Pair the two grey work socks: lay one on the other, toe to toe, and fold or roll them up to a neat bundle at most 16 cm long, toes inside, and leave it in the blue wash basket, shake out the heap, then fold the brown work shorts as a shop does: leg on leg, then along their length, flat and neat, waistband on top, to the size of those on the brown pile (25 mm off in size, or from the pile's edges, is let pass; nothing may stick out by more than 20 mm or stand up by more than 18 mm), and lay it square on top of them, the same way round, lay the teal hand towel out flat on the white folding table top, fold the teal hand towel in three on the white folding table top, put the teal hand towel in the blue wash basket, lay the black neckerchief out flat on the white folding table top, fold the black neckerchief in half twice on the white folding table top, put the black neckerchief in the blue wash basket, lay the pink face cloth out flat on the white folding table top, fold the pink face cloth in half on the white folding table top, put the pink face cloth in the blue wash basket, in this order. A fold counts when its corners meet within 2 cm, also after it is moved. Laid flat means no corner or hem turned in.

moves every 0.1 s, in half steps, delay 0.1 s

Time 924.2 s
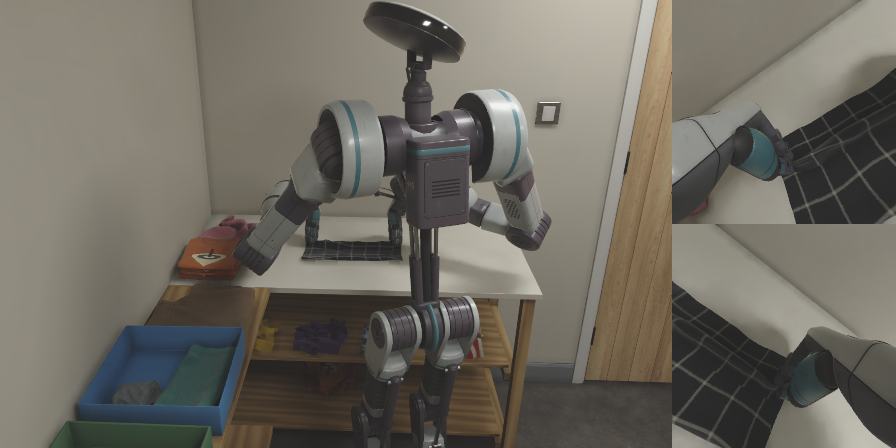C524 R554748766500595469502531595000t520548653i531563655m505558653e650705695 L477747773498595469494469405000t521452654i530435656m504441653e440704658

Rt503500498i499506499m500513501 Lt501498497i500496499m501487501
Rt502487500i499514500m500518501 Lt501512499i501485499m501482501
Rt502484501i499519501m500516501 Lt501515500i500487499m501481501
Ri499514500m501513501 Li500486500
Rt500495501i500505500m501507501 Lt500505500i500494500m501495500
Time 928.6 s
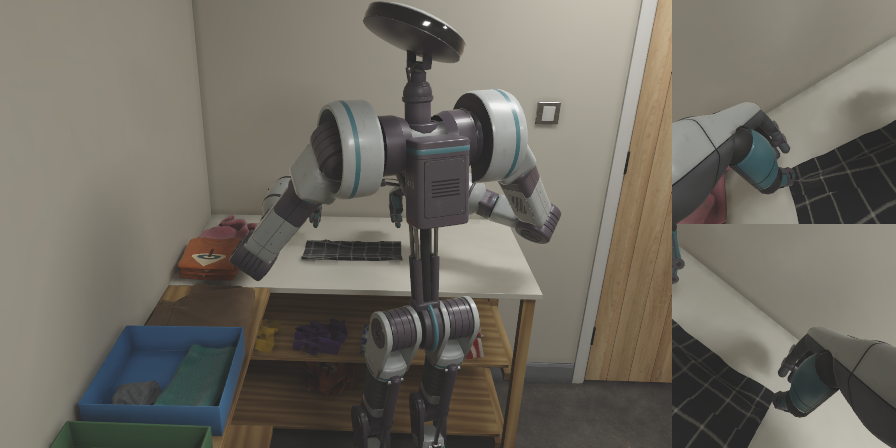C524 R556733774500600496494504600027t522534654i530581654m506581654e657700695 L481732778500600496498496400027t521466653i530419654m506419654e438706651

R488516457504504500500 L520516456502508500500
R486518455504504498500e500512480 L522518454502508498500
R486520455504504498500 L522516456504508498500
R486518459 L522518454504506498500
R486522455502502500500 L524520454502506500500
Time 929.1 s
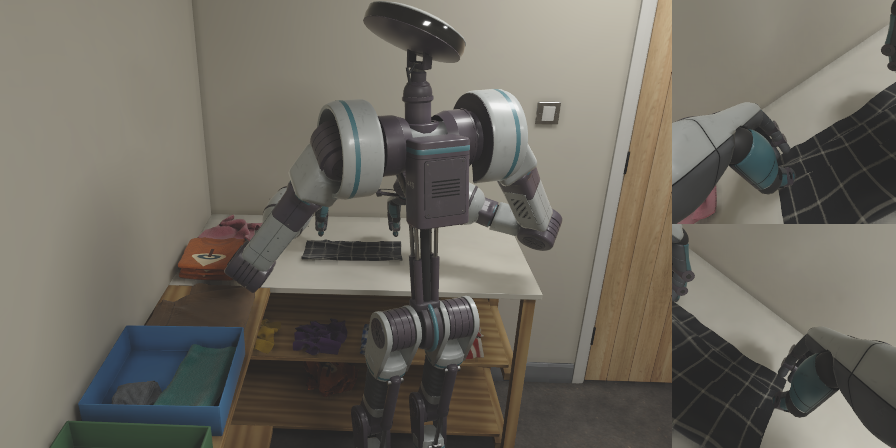C524 R552737762500600499497501600027t522534654i530581654m506581654e657704690 L487737767500600500491500400027t521466653i530419654m506419654e436709640

R484522452502502500500 L526522454500506500500
R482524452500504500500 L528522452500506500500
R480528456 L528526456
R481528464 L525528466500504500500
R487528485 L521528486
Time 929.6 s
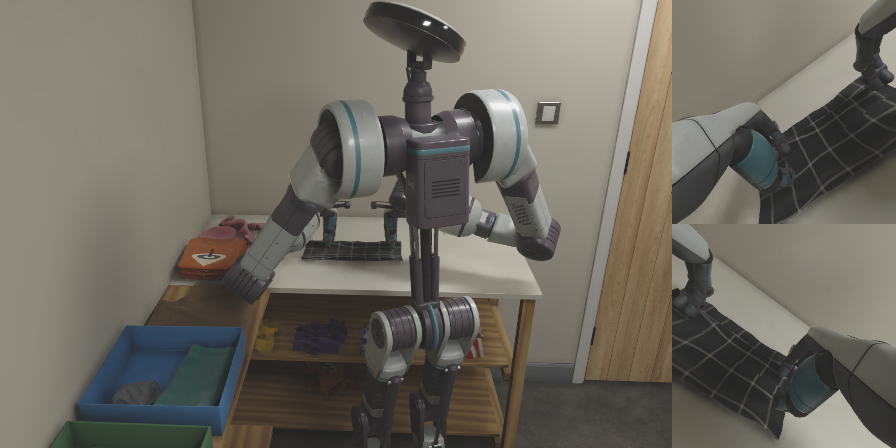C524 R548744751500600500499500600027t522534654i530581654m506581654e654709683 L494743756500600500487500401027t521466653i530419654m506419654e436713630

R494528503 L516526503
R497526514 L511522515
R500520518e499498508 L506518519
R500510524e499496514 L504510522
R503502530e497496514 L504504526
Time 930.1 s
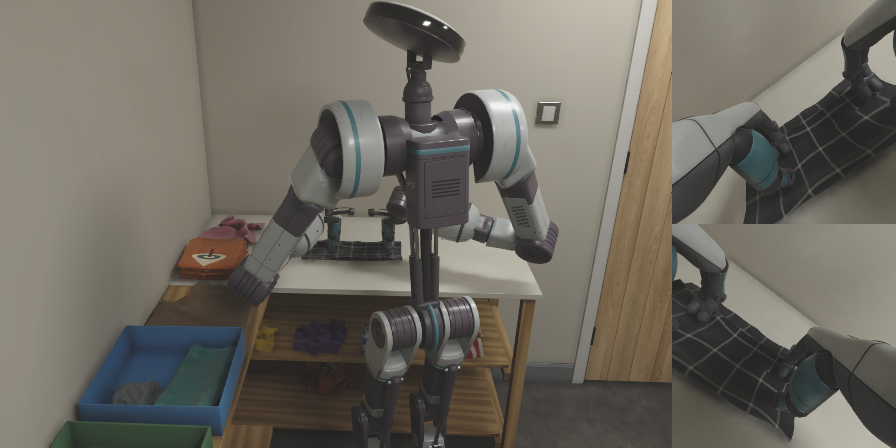C524 R547749754500600499499501600027t522534654i530581654m506581654e653710684 L497748759500600500486500401027t521466653i530419654m506419654e439714632

R503498532e495496514 L503498532
R503500532e495494514 L501502532
R501502532e495494516 L501500532
R501498534 L503500530
R503500532 L503502528
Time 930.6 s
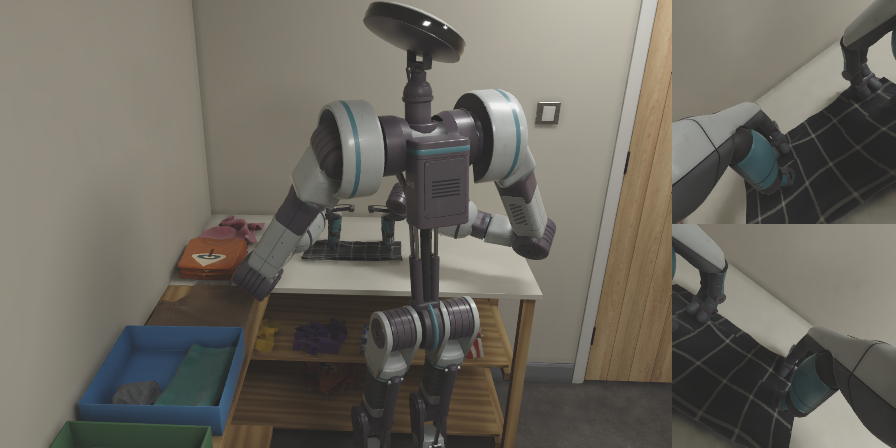C524 R547749763500600500499500600027t522534654i530581654m506581654e652708687 L497748767500600500486500401027t521466653i530419654m506419654e442714639

R503502530 L501500530500500500500
R503500532 L501498532
R503500534 L503500530
R503498534 L503502530
R501500532 L501498532
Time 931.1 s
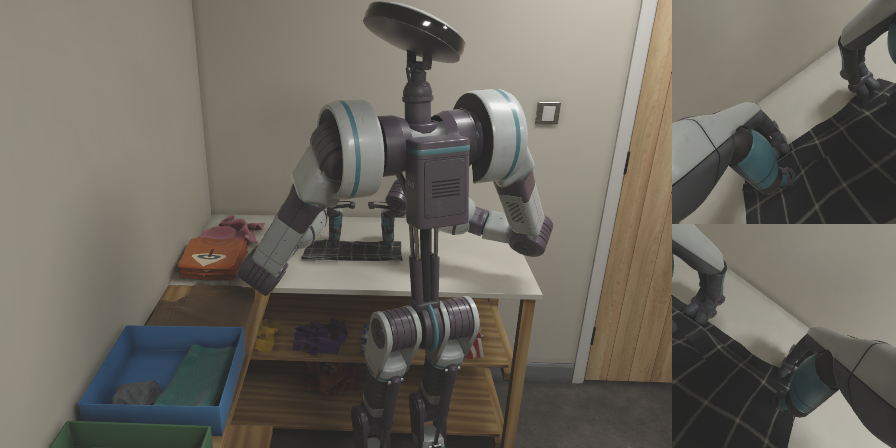C524 R548749771500600499499501600027t522534654i530581654m506581654e650707691 L498748775500600500486500401027t521466653i530419654m506419654e445713646

R501500532 L501500530
R501500532 L503500530
R503494530 L503496530
R504490526e498490518 L502490528
R502482524 L502484524
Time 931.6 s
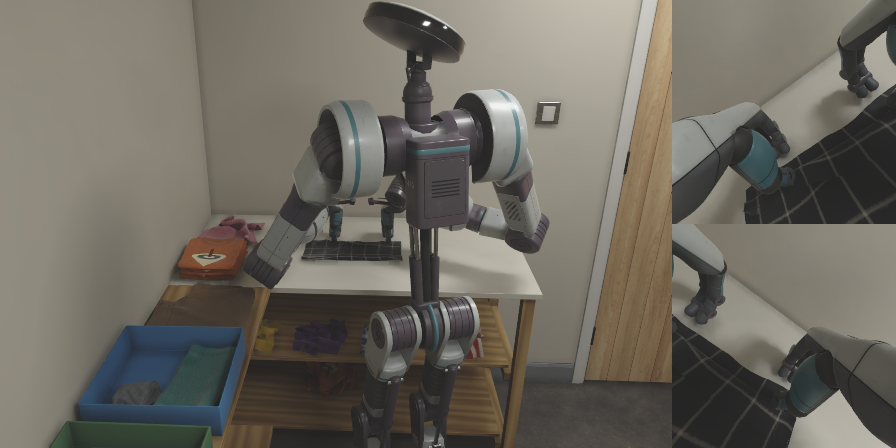C524 R549748779500600499499501600027t522534654i530581654m506581654e649706695 L498748783500600500486500401027t521466653i530419654m506419654e448711653

R502476524 L502478522
R502476522 L502478522
R502478520 L500480520
R501486514 L501486514
R499494506
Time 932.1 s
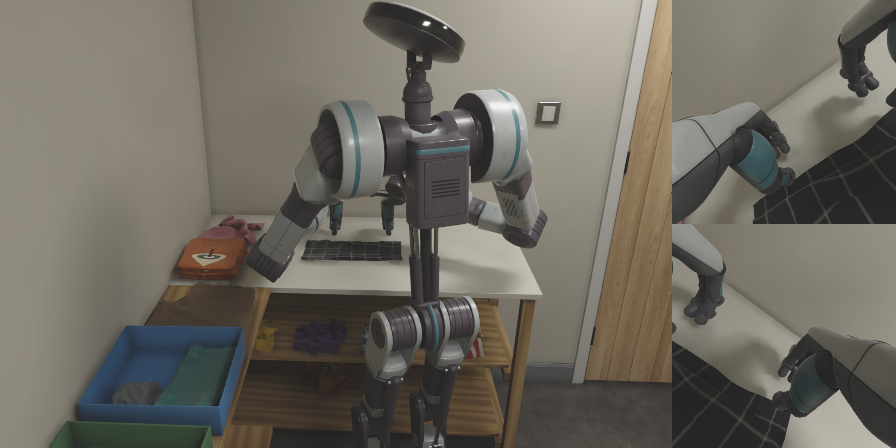C524 R549743785500600500500500600027t522534654i530581654m506581654e648704698 L499742788500600500486500401027t521466653i530419654m506419654e449709658

hold
L500500498
hold
hold
R499498492 L501498494
